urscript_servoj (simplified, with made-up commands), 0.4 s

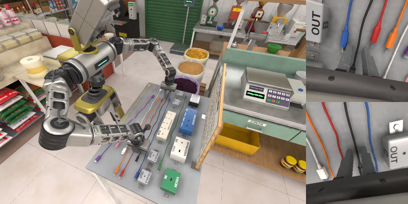R joints 93 46 -123 100 91 -54 -40, 435 -215 15, 2 11 -99, 100 3 2, 17. L joints 71 59 -93 100 83 -67 -47, 422 265 14, 0 -14 -99, -100 -3 0, 21. Torso joints 464. Base. Camera 638 -545 747, -28 67 -69, 92 39 1
right: servoj([1.6317, 0.8041, -2.1511, 1.7372, 1.5844, -0.9369, -0.6979])
right: rq_move(215)
left: servoj([1.2378, 1.0355, -1.6277, 1.7506, 1.4417, -1.1686, -0.8236])
left: rq_move(206)
set_torso([0.464])
set_base([0.000, 0.000, 0.0000])

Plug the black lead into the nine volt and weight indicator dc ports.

right: servoj([1.6459, 0.8124, -2.1451, 1.7497, 1.5903, -0.9520, -0.6971])
right: rq_move(207)
left: servoj([1.2490, 1.0429, -1.6207, 1.7630, 1.4488, -1.1843, -0.8205])
